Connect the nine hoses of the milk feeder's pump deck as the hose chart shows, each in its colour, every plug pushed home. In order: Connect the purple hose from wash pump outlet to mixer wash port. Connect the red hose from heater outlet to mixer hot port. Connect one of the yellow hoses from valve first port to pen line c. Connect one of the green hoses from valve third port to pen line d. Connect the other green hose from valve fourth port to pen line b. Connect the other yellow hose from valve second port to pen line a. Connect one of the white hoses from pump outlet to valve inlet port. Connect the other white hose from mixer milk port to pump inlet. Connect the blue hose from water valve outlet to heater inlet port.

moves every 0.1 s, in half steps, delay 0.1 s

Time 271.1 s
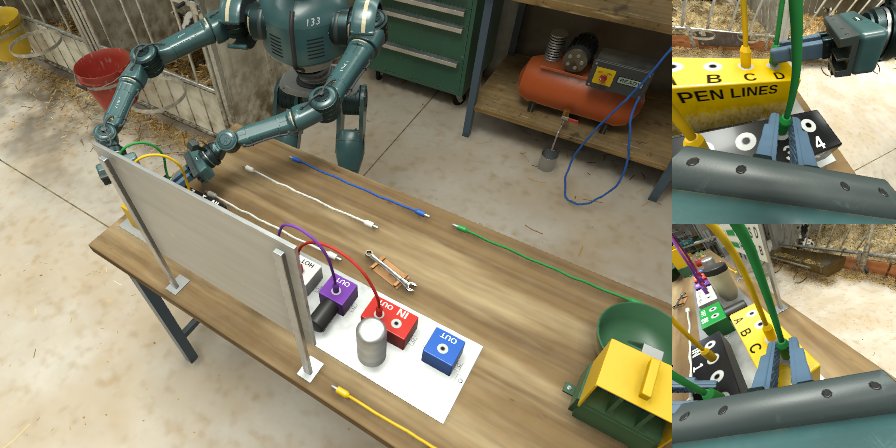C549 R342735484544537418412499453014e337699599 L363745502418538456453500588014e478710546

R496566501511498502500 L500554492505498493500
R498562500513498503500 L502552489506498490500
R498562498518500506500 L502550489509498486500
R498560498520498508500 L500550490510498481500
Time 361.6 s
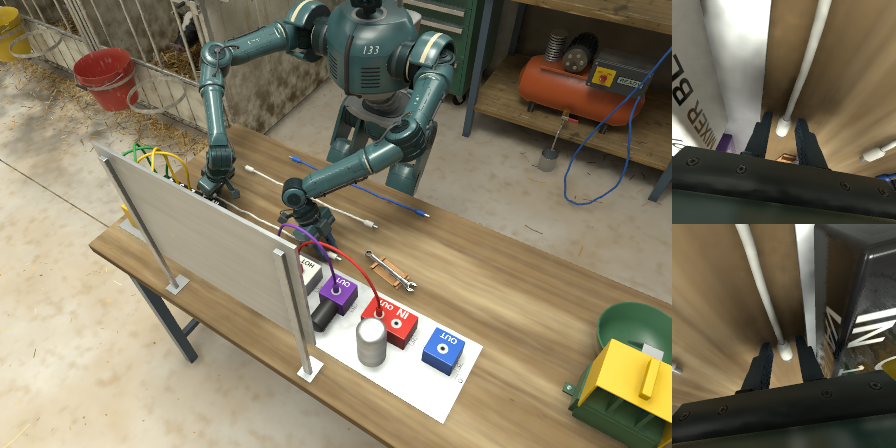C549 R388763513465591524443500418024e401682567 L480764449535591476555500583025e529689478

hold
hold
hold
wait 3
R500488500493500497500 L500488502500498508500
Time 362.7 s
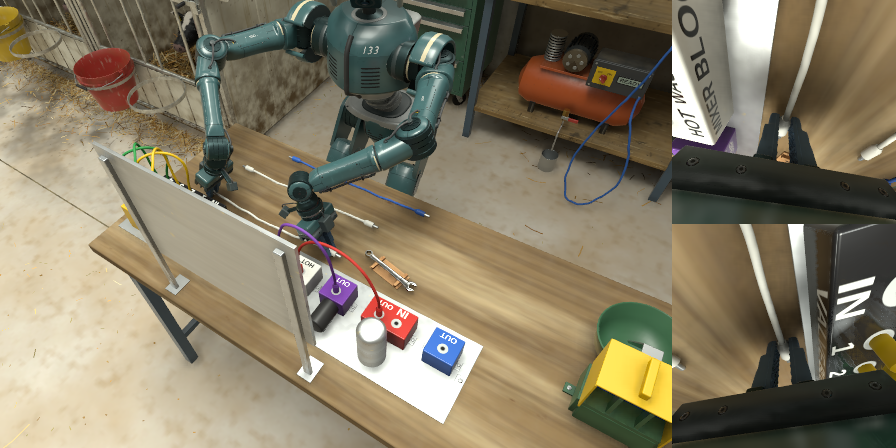C549 R388757512470595512442492419014e396676576 L479757449522595476553509584014e540684475

R503450497468504486500 L491450504500496537500
R503452497468506486500 L487454505500494537500
R503454497468508486500 L484454503499494535500
R503456497468508486500 L482456504499494535500
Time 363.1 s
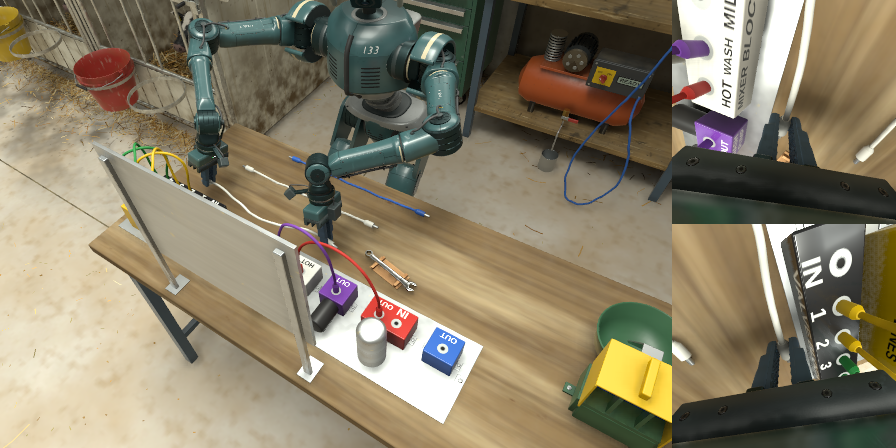C549 R388748512479597492438480424014e391673587 L477748450499597475547522585014e551681473

R503460497470508486500 L481460506500494537500
R503462497470510484500 L479462507502492536500
R503464497470512484500 L479466507503490534500
R503468497470514486500 L477470509503488534500
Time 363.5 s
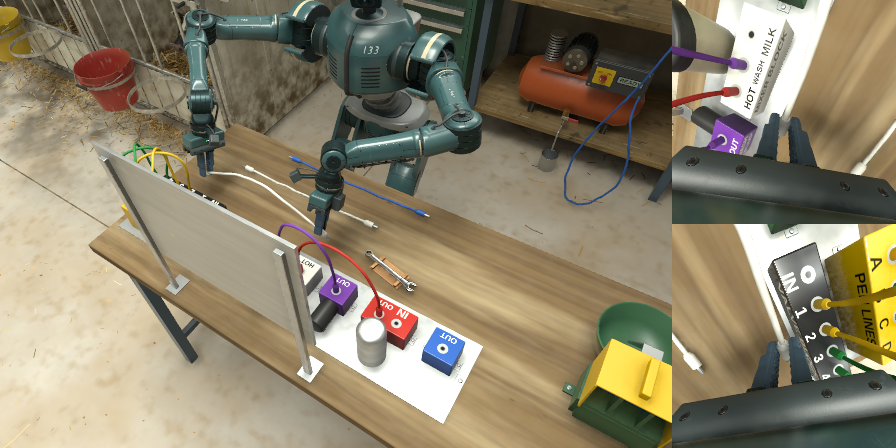C549 R389737511489594468429470436014e387673603 L473737451471592474533535588014e564680473

R505470495470514486500 L475470509504488536500
R505472495470514484500 L475470508504488536500e525506503
R505474495470516484500 L473472508505486534500e523502503
R507476494472516484500e499508535 L472476512505486532500
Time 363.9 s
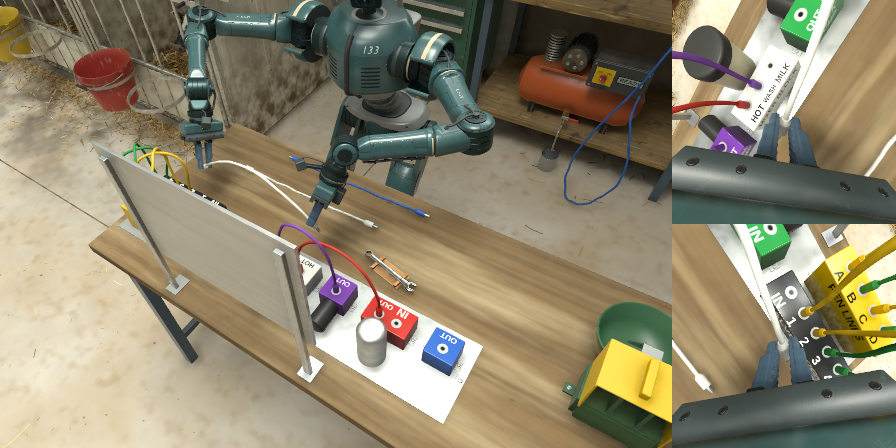C549 R390731510495585448419466452014e386676614 L467731453450582472514539591014e570682474

R508478492472516484500 L472478512507486531500
R508480492472518484500 L474480512509484533500
R507484492474518483500 L472482512509482531500
R508484490475518481500 L472484512509482531500
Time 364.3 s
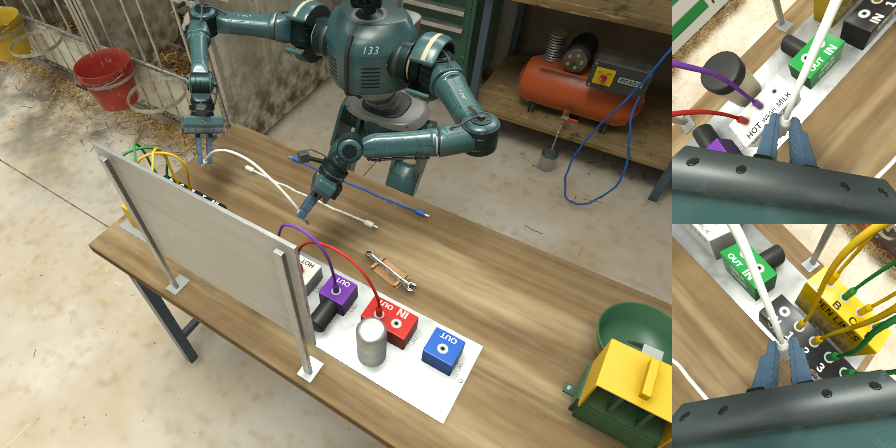C549 R392726509497573432410468471014e386678620 L461726455435570469494535593014e572685474

R510486490475520481500 L470486513511482530500
R512488491475520481500 L472488512512482528500
R512490489475520481500 L470488515514480528500
R512492487477520480500 L473492516514478526500
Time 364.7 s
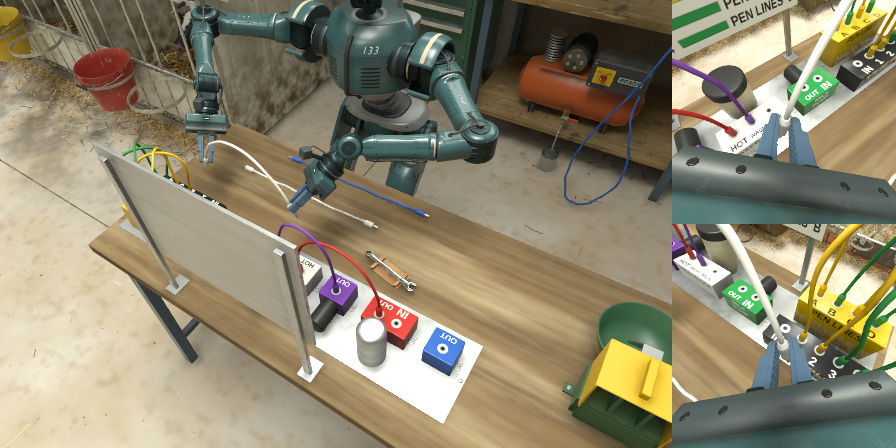C549 R394723506495560420403478490014e386682624 L455723458426557465474524594014e570691474

R513494487477520480500 L473494516515478523500
R513496487479520480500 L474496514517480521500
R512496489482518482500 L478496513516482517500
R510498492486514485500 L484498510513486512500
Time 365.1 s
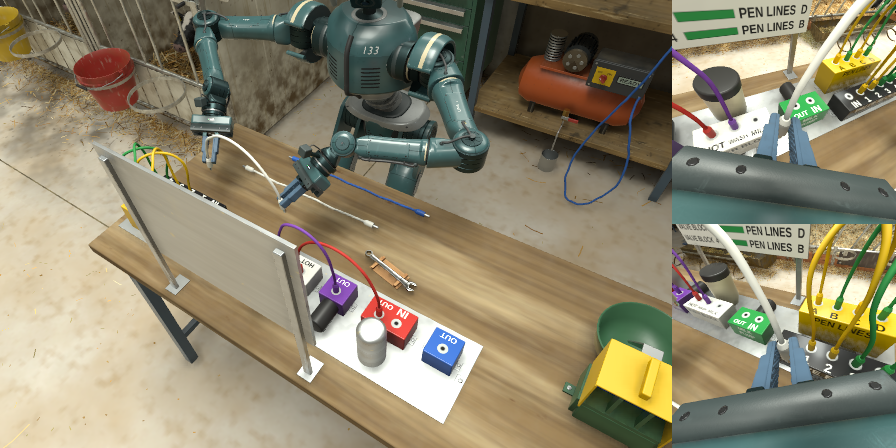C549 R397722504490547412401493507014e385688624 L449722461423549459457507590014e565698474

R505498495490510490500 L490498508510490508500
R503498497495504495500 L495500503
hold
hold
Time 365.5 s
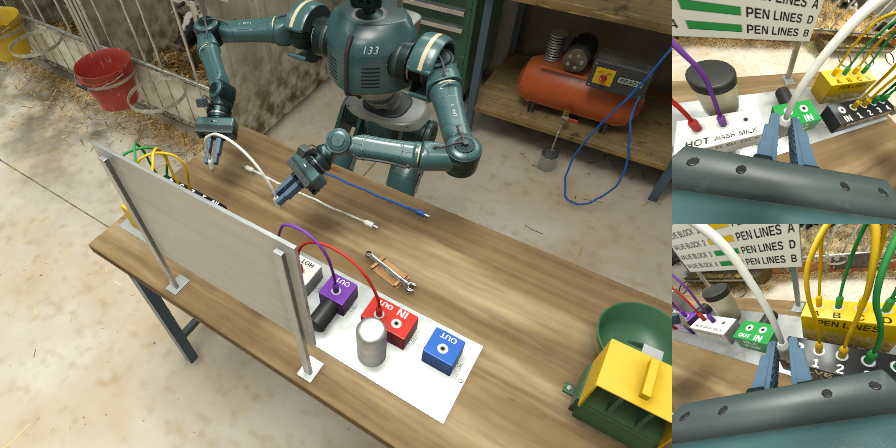C549 R398721503488543410401499513014e385690624 L447721462423547457451500587014e563700474

hold
B496500500
B483500500
B468500501
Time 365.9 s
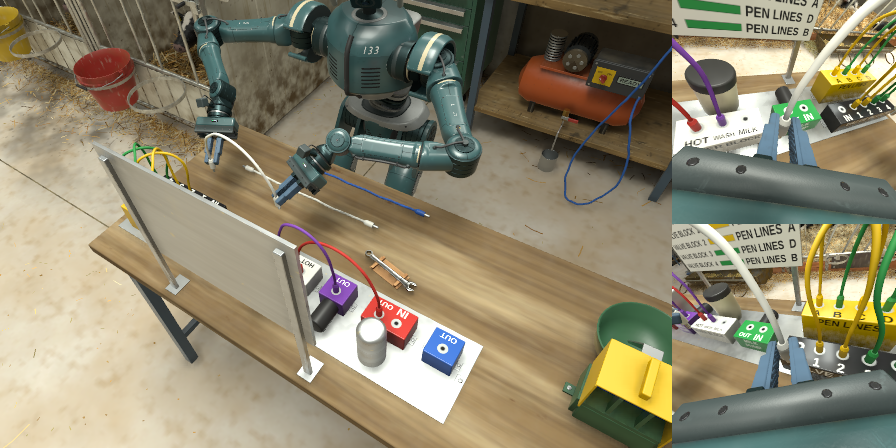C549 R399722503488543410401500513014e386690624 L447722463423548457451500587014e563700474

B457499501
B456499501
B465499501
B481500501
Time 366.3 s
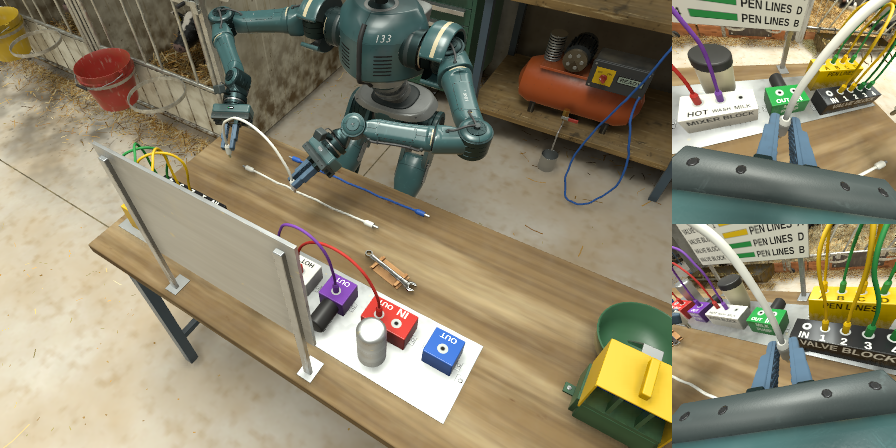C549 R410721520488542410401499512014e396690640 L459721480423547457451500587014e575700491

hold
hold
hold
hold
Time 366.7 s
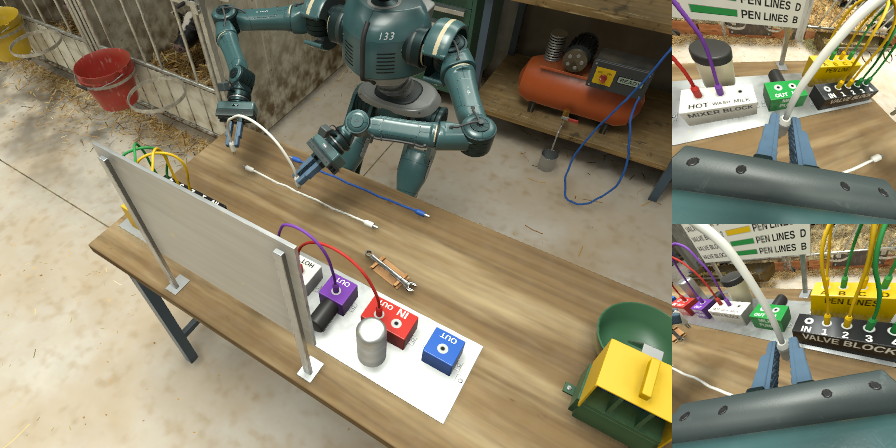C549 R410722520489543410401499512014e397690641 L459722480423548457451500587014e576700492

R500500500
hold
hold
hold
R476504493498502500500 L480504484500498500500
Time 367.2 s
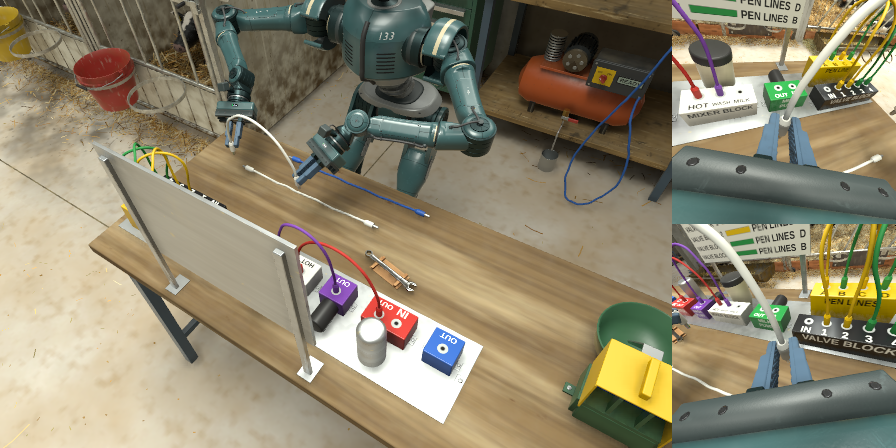C549 R410721520489543410401499512014e397690641 L459722480423547457451500587014e575700492

R451510484 L458510468
R434516469498504498500 L437516454500496500500
R433520455496504499500 L425520447
R449528435 L418528444498498500500e420508509
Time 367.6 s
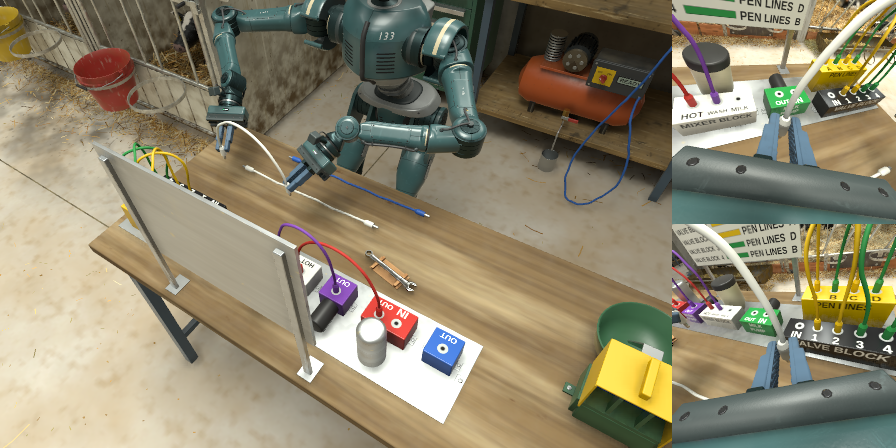C549 R400724515487541410401500514014e397691637 L449724473424548455449500586014e563701492

R466534419 L415534447498498502500e417506514
R479534414500502500500e505512411 L420534452497498505500e420510519
R486532419e511512418 L429532458497500505500
R489528433e513510428 L441528464497500505500
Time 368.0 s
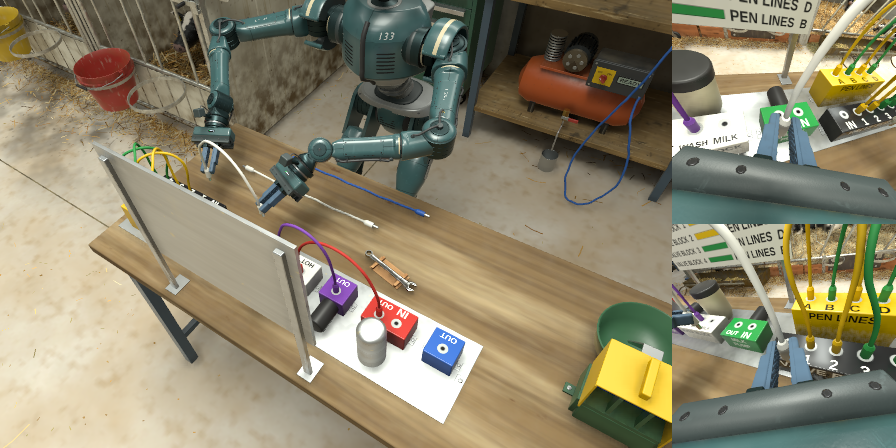C549 R392731498486540410401500515014e398694618 L432731461424546454448500585014e546703496

R488526447 L454526469497500505500
R490522455 L464522475497500505500
R492518465 L471518480
R496510480 L483510487
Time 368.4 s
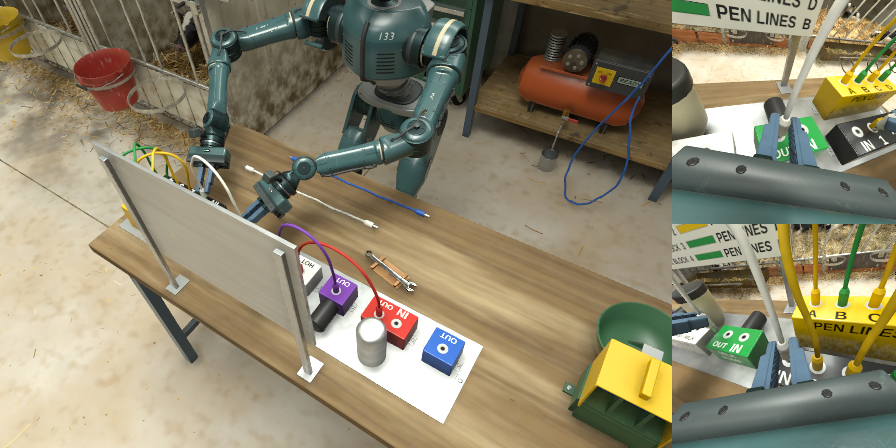C549 R390736487486540410401500515014e400695609 L423736455423543453448500586014e538705500

hold
hold
hold
hold
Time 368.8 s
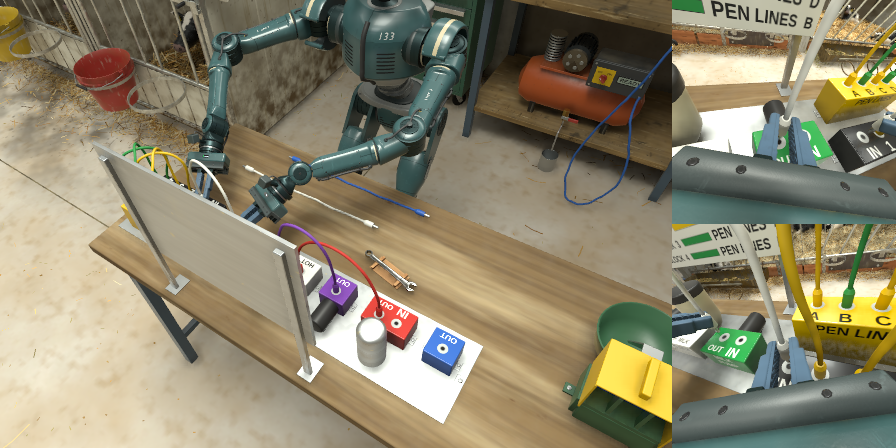C549 R390737485486540410401500515014e401695606 L421737454423542453448500585014e535705501

R502504500 L498502500498500502500
R502506498500500502500 L498506502499500504500
R502508498 L498510502499500504500
R504510499 L500510502
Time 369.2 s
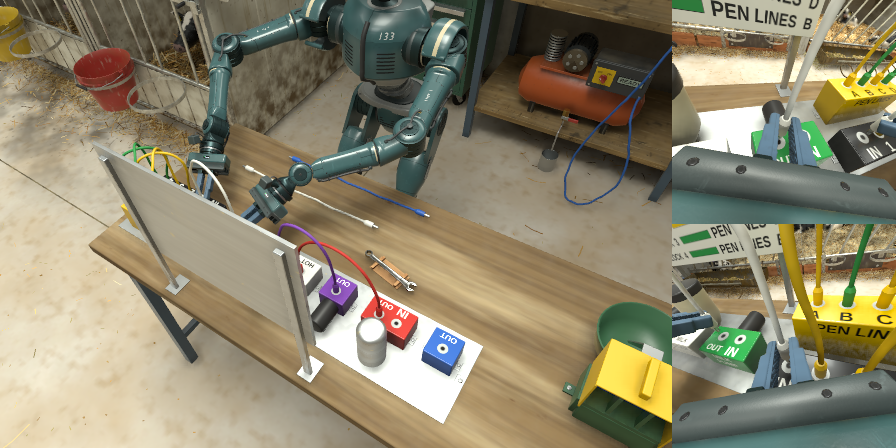C549 R390738485486540410401499516014e401696606 L421738454422540453448500585014e535706501

R504516499 L498512502
R502518500 L498516500
R500516500 L500516500
R500514500 L500514500
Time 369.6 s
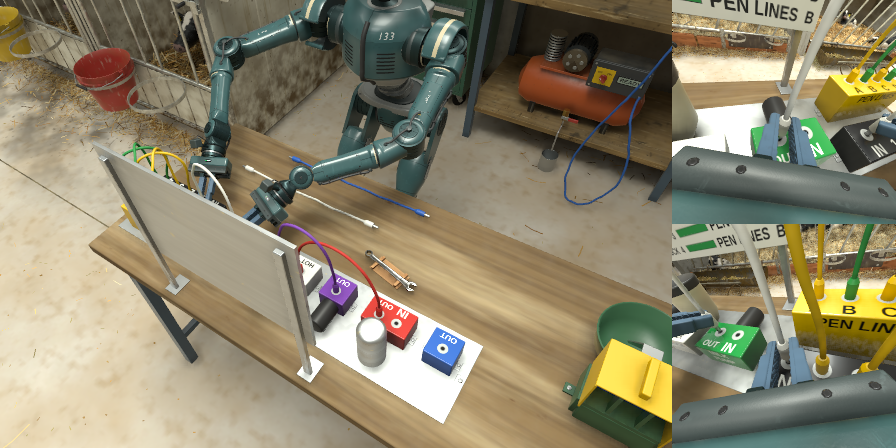C549 R390742484486540410401500516014e402700606 L421742454422540452448500585014e534709502

R500518500502500500500 L500518500
R498528500 L500524498500500498500
R496540501504500499500 L499534496
R496550501 L501544494503498495500
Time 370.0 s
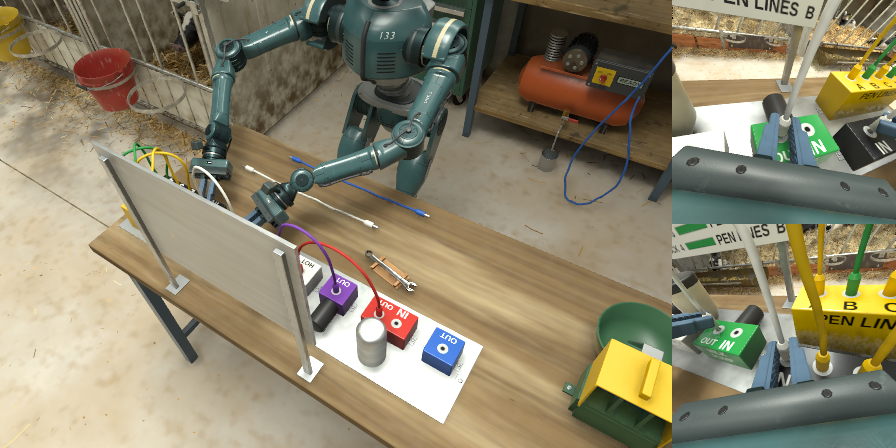C549 R390744484486539409401499515014e403702605 L421744454421539452448500586014e534711504

R495554503508502498500 L500548492
R495566503 L502558491
R493572504 L502562491
R492574502516502497500 L502566491506498489500
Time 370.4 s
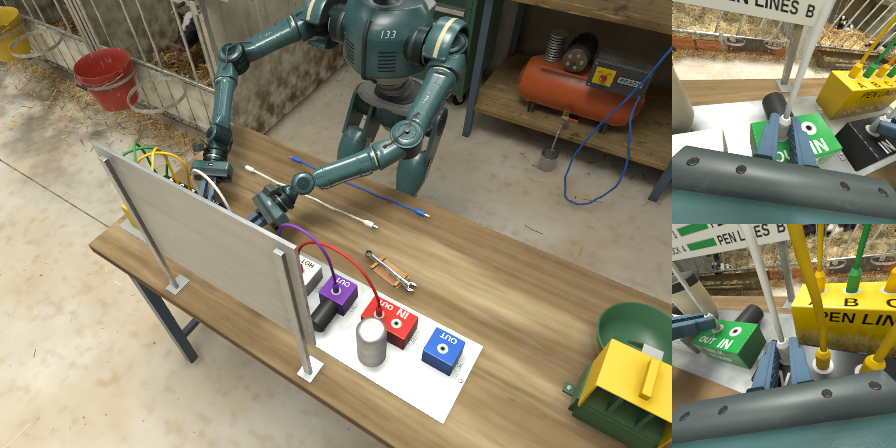C549 R390745485486537408401500515014e404706605 L420745454420536452449500586014e533713505

R494568499520502496500 L502566491509496484500
R494566499524502497500 L502562491512496481500
R494558501520502498500 L502554491509498484500e490484500
R494548501512502497500 L503542493504498491500e500494498
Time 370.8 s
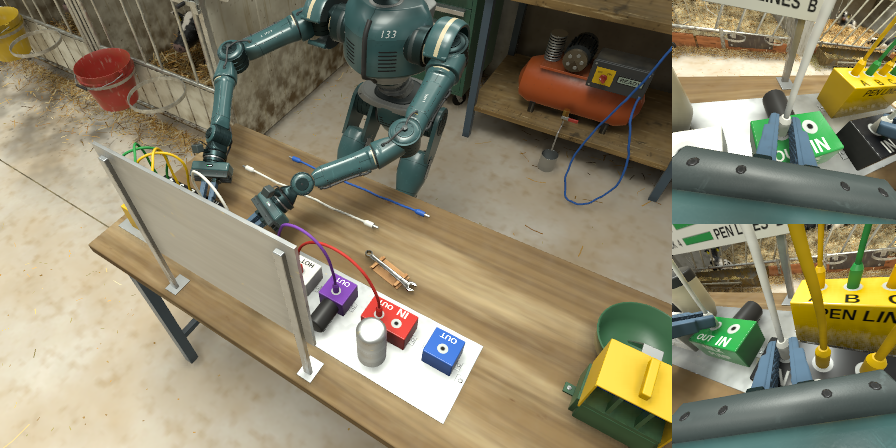C549 R390746485486540410401500515014e403702604 L420746454421539453448500586014e531711505

R496534501506502499500 L503530495503498495500e507502496
R498520500504502499500 L503516497503498495500e507502496
R500508500504500501500 L502504500502500498500e507498494
R502498500502500502500 L502494502500500500500
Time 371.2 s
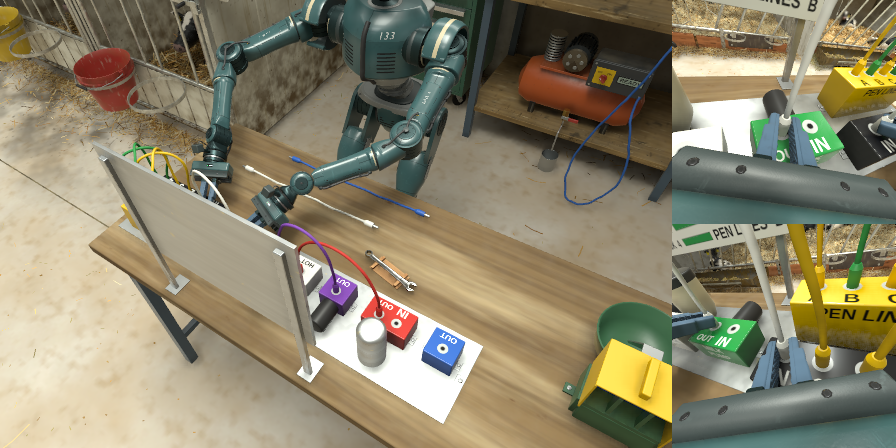C549 R390746485486540409401500515014e403704606 L420746454421539452448500586014e533711504

R502496500 L502492502
R502494500500500500500
hold
hold
L502504500
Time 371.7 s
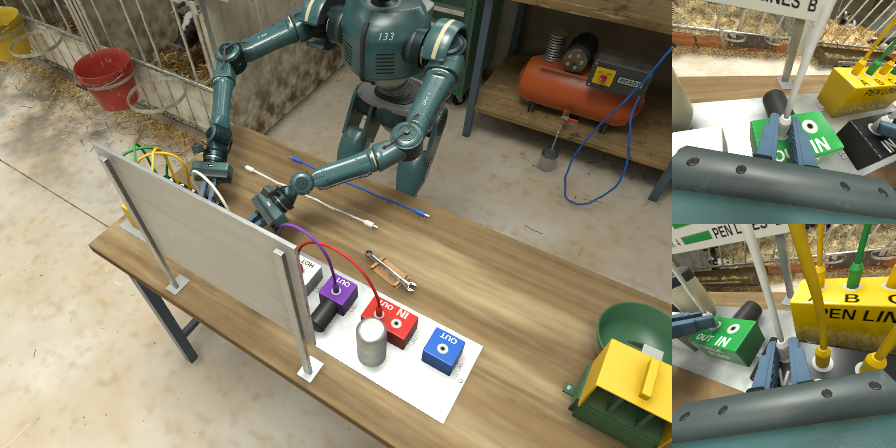C549 R390746485486540410401500515014e403703606 L420746454421539452448500586014e534711503

L502514498
L503524495
L505532495502498498500
L507540494502496498500
